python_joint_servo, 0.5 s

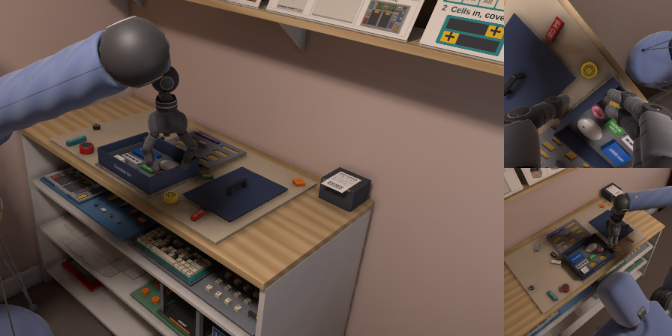R joints 136 50 -127 128 -72 19 16, 609 -297 113, 6 1 -100, -83 55 -5, 62, tips 0 -43 176, 15 42 178, -15 42 178. Torso joints 498. Base. Camera 11 -1432 782, 55 69 -47, 80 -59 7
arm.servo_j([2.375, 0.880, -2.210, 2.236, -1.260, 0.331, 0.274])
arm.gripper.move(0.062)
arm.move_thumb(0.000, -0.043, 0.176)
arm.move_index(0.015, 0.042, 0.178)
arm.move_middle(-0.015, 0.042, 0.178)
torso.move(0.498)
base.move(0.000, 0.000, 0.000)

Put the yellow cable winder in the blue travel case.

arm.servo_j([2.367, 0.933, -2.274, 2.237, -1.279, 0.329, -0.057])
arm.gripper.move(0.064)
arm.move_thumb(0.000, -0.044, 0.176)
arm.move_index(0.015, 0.043, 0.177)
arm.move_middle(-0.015, 0.043, 0.178)
